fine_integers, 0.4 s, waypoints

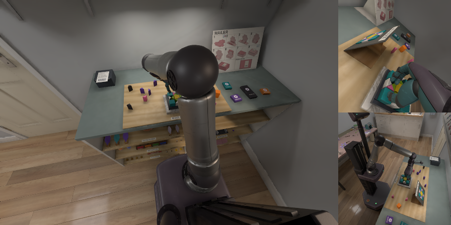R 519 8 917, 0 -1 -100, -3 -100 1, 24, tips 15 27 124, 24 66 125, 6 66 125, -10 41 64, -22 40 57. Base. Head -12 54. Camera 13 139 1418, 57 -12 -81, -20 -98 0
51864,818,91712,31314,-493,-23,2443,1467,2684,12401,2394,6615,12529,575,6640,12500,-1015,4053,6439,-2191,3996,5709,0,0,0,-2043,9491

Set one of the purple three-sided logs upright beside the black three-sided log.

59824,14103,91110,31368,-2133,-41,2431,1464,2695,12402,2393,6657,12525,573,6630,12503,-1016,4055,6549,-2131,3868,5944,-16,8,0,-2050,9491
